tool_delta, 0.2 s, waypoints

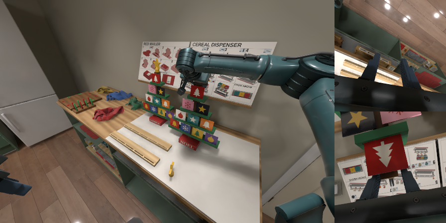R 158 174 526, 46 58 67, -82 0 57, 42. L -380 309 137, 6 97 22, -96 0 27, 42. Base. Head -14 32. Camera 567, 0 53 85, 100 0 0

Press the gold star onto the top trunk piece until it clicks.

R499501479500500500500 L500500500 B500500500
